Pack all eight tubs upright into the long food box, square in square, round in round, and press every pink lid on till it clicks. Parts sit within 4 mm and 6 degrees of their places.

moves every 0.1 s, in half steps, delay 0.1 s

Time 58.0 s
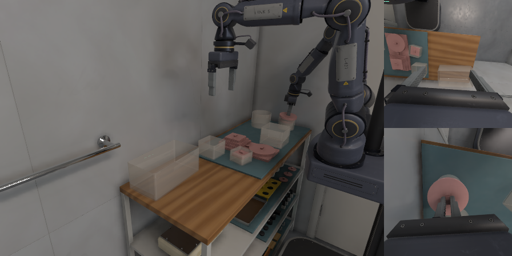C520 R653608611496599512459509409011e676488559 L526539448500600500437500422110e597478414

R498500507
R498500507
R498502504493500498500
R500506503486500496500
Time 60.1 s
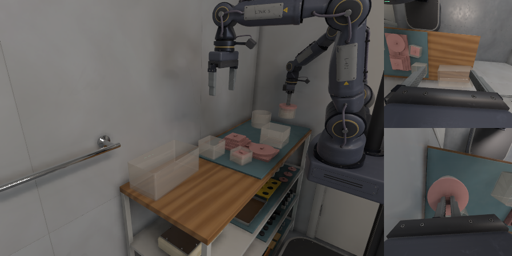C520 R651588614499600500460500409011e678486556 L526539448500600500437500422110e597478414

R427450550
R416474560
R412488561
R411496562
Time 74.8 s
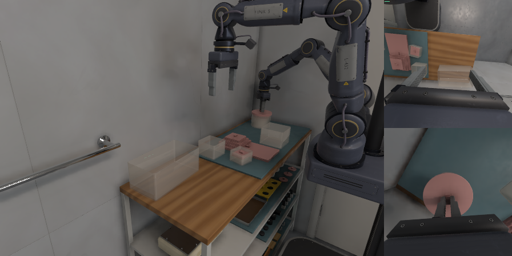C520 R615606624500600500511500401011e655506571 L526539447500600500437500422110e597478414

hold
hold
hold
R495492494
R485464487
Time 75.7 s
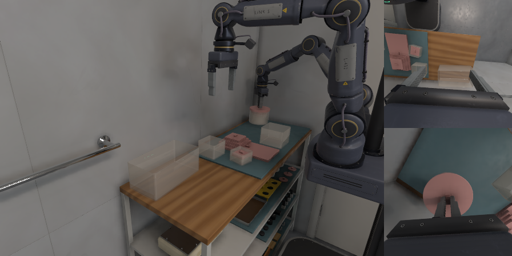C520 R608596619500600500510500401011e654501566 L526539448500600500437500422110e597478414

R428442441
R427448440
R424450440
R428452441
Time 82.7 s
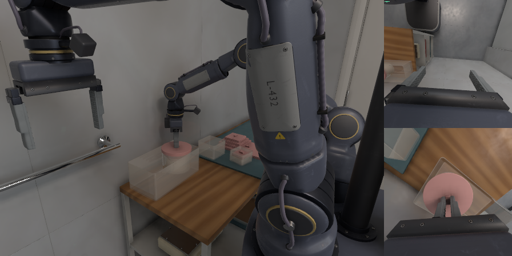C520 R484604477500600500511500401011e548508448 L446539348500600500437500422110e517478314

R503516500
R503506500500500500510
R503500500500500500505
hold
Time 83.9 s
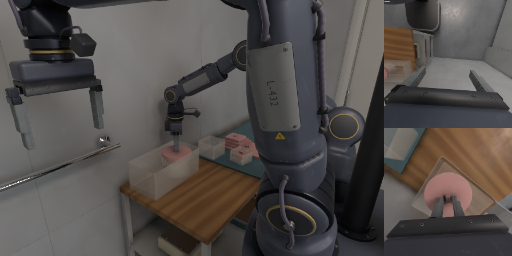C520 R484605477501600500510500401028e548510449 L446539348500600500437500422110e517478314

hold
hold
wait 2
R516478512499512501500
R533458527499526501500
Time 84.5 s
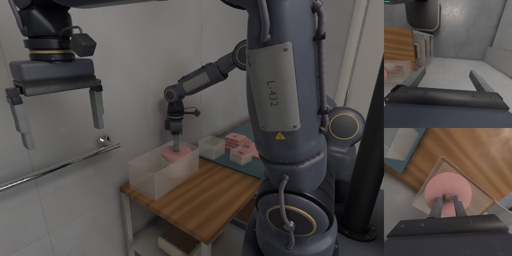C520 R484605477501600500510500400028e548509449 L446539348500600500437500422110e517478314

R556458549500548500500
R575476565500566500500
R584492575500574500500
R587502575500576500500
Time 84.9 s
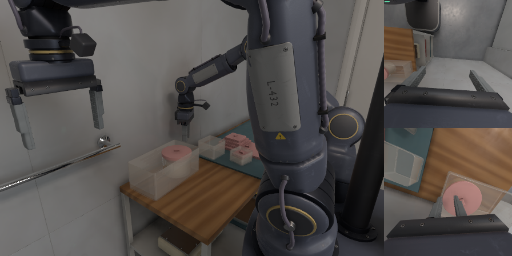C520 R497598488500600500472500404028e555503451 L446539347500600500437500422110e517478314

R586508574500576500500
R587510575500576500500e519498518
R585514576500574500500
R584514575500574500500
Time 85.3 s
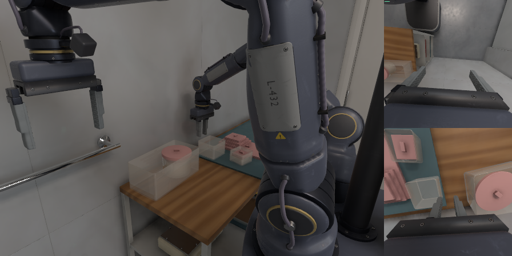C520 R514600504500600500426500433028e561501455 L446539348500600500437500422110e517478314

R583512573500574500500
R586512574501576499500
R587512575501576499500
R584514575500574500500
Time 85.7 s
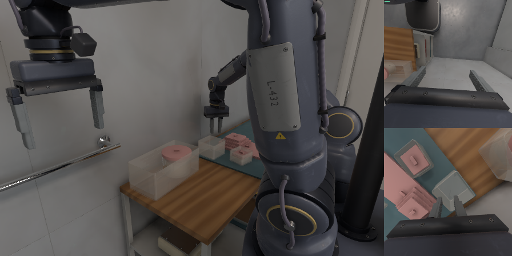C520 R532603520500600500402500481028e564503461 L446539348500600500437500422110e517478314

R583514573500574500500
R584516572500574500500
R580516571501572501500
R572516562501564501500
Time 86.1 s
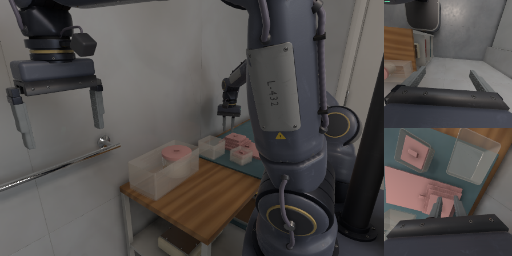C520 R549606535500600499406500535028e568508469 L446539348500600500437500422110e517478314

R554514545500548500500
R535514530501530499500
R519508515501516499500
R506502503
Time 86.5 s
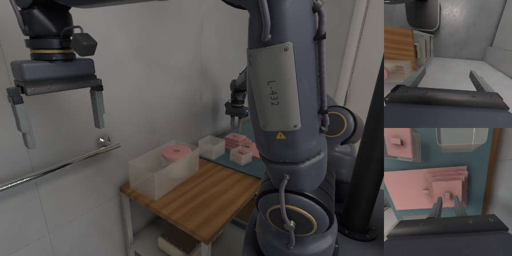C520 R559609544500600500422500562028e571515475 L446539348500600500437500422110e517478314

hold
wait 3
R500498497
hold
hold
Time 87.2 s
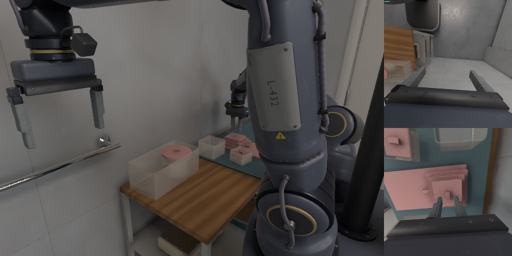C520 R559610544500600500422500563028e571515475 L446539348500600500437500422110e517478314

hold
R501512499
R501526499
R501534499
R501528499
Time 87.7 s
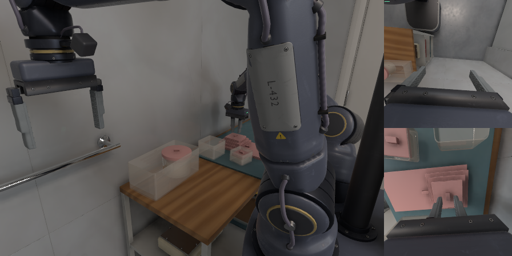C520 R559612544500600500422500563028e571517476 L446539348500600500437500422110e517478314

R501518499
R501508499
hold
R501500499
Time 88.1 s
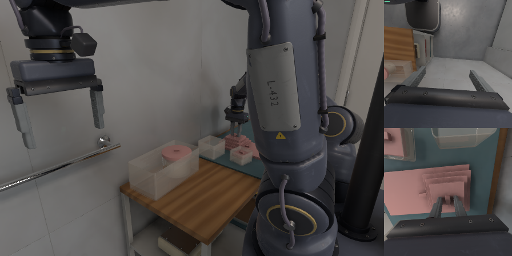C520 R559617544500600500422500563028e570519477 L446539348500600500437500422110e517478314

R501498499500500500472
hold
R501498499
hold
hold
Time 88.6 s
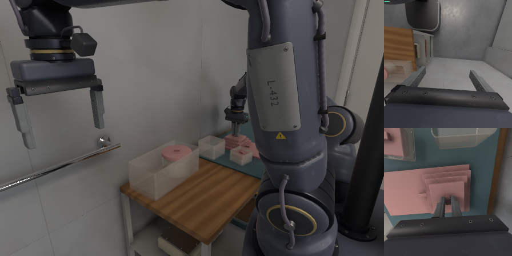C520 R559617544500600500422500563012e570519477 L446539348500600500437500422110e517478314

hold
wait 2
R503474492501502501500
R507450481501504501500
R515442454500510500500
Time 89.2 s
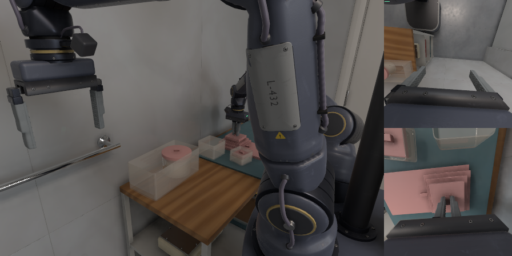C520 R559614544500600500423500564011e570518476 L446539348500600500437500422110e517478314

R522452429499516499500
R525468418500520500500e501434445
R525484421500520500500e502446452
R520498439499514499500e502466469
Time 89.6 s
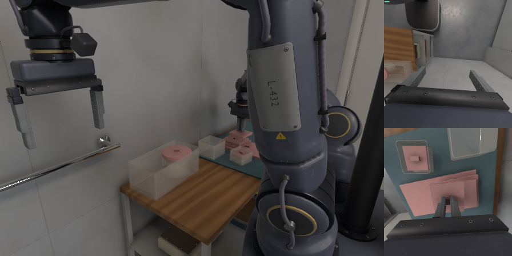C520 R563606530500600501430499572011e572503467 L446539348500600500437500422110e517478314

R513506461499510499500e501482483
R507506481e499496493
Re499500499
hold
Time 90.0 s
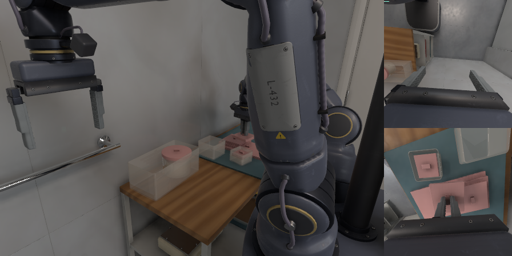C520 R565606522500600500435500576011e572498462 L446539348500600500437500422110e517478314

hold
hold
hold
R497494481501500501500
R492492461504500502500
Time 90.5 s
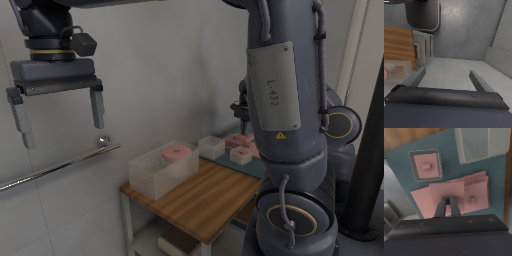C520 R565606522500600500435500576011e572498462 L446539348500600500437500422110e517478314

R485496438508500500500
R478504422511500498500
R476508417511500498500
R478512420510500499500
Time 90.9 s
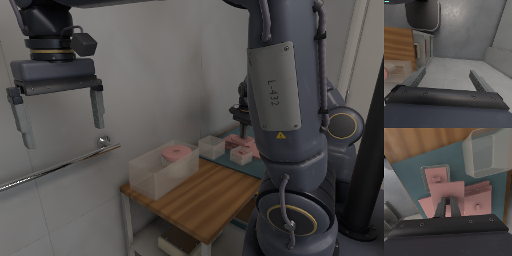C520 R561606509501600507435495576011e572492453 L446539348500600500437500422110e517478314

R485516436508500500500
R489518456
R494520478
R499520493
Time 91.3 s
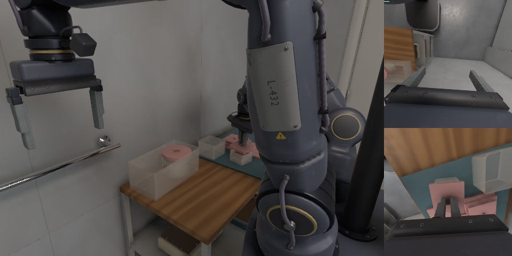C520 R558610497501599512435492575011e569489445 L446539348500600500437500422110e517478314

R503514503
R502504509501500501500
R502500511
R502500511500500500500
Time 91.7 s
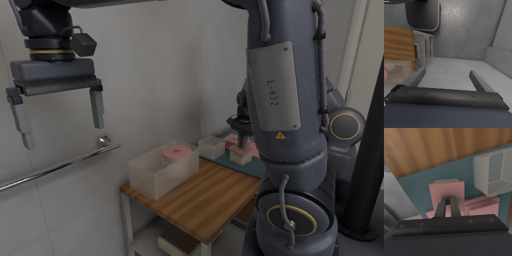C520 R558613498500599512435491576011e568490447 L446539348500600500437500422110e517478314

R502502509493500501500
R501506504486500502500
R503508503483500502500
R503508500484500501500
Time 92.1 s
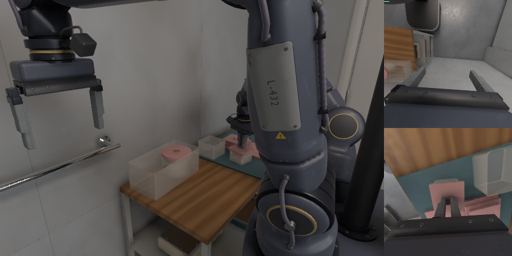C520 R558614500500600505435496576011e569492450 L446539348500600500437500422110e517478314

R501510499
R501514499
R501516499
R501520499
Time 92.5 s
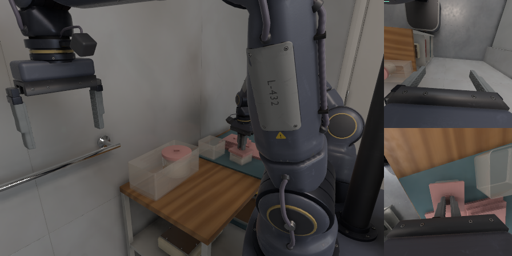C520 R558615500500600500435500576011e569494454 L446539347500600500437500422110e517478314

R501520499
hold
hold
hold
R501494499
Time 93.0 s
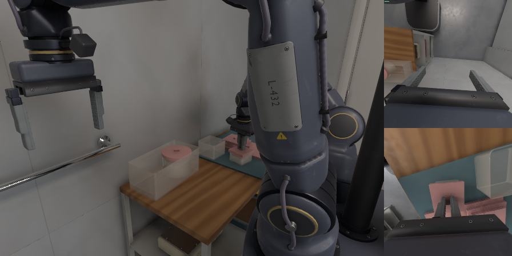C520 R558616500500600500435500576011e568495454 L446539347500600500437500422110e517478314

R500466500
R497430503500498500500
R490406504500496500500
R477404510500492500500
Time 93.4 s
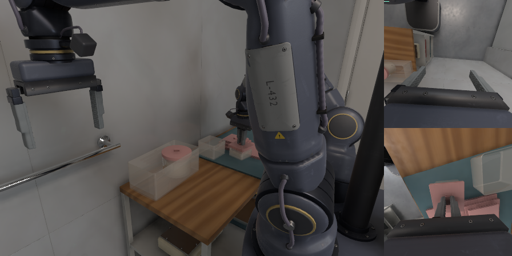C520 R557607500500600500434500576011e571491451 L446539348500600500437500422110e517478314

R464416519500490500500
R450438529500486500500
R446462530500484500500
R452484525500486500500
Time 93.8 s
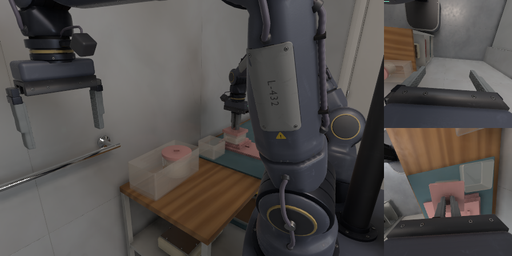C520 R548591505500600500428500570011e573487445 L446539348500600500437500422110e517478314

R468496515500490500500
R485502508
R497500503
hold
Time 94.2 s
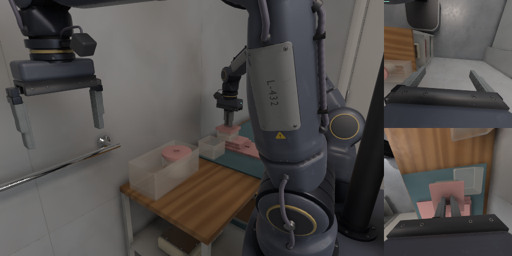C520 R542590508500600500424500565011e569490447 L446539348500600500437500422110e517478314

hold
hold
R484494509
R464492519
R439500531
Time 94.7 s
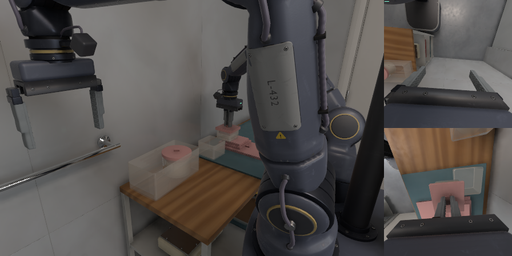C520 R541590509500600500424500565011e569490448 L446539348500600500437500422110e517478314

R426512537
R435526535503500500500
R456536523
R480540510
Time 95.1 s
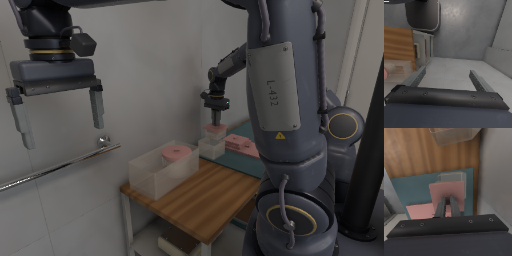C520 R528593516501600500424501565011e560500453 L445539348500600500437500422110e517478314

R494542503
R501544499e483524508
R501548499
R501550499
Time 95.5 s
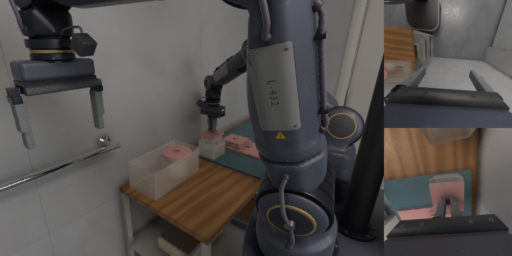C520 R525602517500600501424500565011e556506455 L446539348500600500437500422110e517478314

R503548500
R504540499
R501528499
R501516499
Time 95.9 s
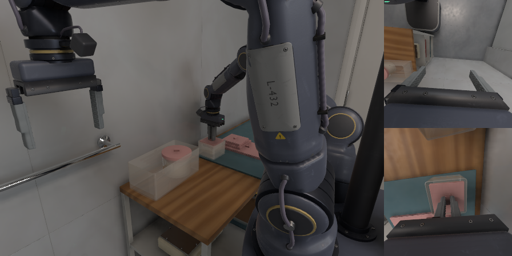C520 R525612517500600501424500565011e553510458 L446539348500600500437500422110e517478314

R503506500500500500510
R503500500500500500505
hold
hold
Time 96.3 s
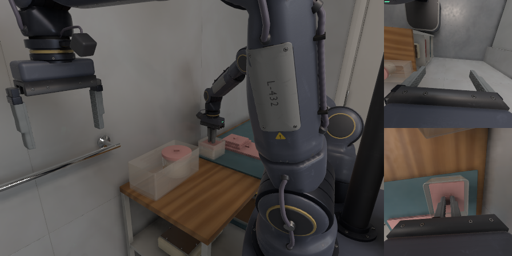C520 R525615517500600501424500565011e553512458 L446539348500600500437500422110e517478314

R501498499500500500507
R501490499
R501482499
R503484500
